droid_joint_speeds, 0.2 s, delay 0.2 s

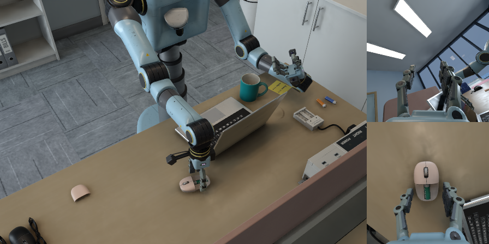R joints 69 7 34 3 -97 -77, 681 -320 24, 0 0 -100, -95 32 0, 68. L joints 36 5 64 144 -87 46, 567 137 255, 2 -65 76, -66 -58 -47, 56. Torso joints 320. Camera 1274 -764 1022, -60 39 -70, 56 83 -2

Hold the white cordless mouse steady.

[0.00, 0.00, -0.02, 0.00, 0.02, 0.00, 0.35, 0.00, 0.00, 0.00, 0.00, 0.00, 0.00, 0.46, 0.000]
